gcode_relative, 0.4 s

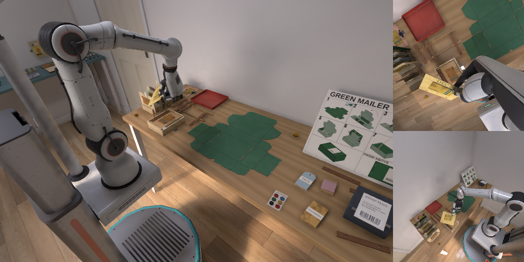R 465 160 230, -22 77 -59, 33 -52 -79, 0, tips 22 59 175, 25 75 178, 9 64 89, -15 61 79, -31 60 72. Base. Camera -144 -701 749, 55 58 -60, 66 -74 -10

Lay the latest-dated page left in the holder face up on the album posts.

G91 G1 X-12.5 Y-33.2 Z-39.9 A6.8 B8.9 C-10.8 S0.0
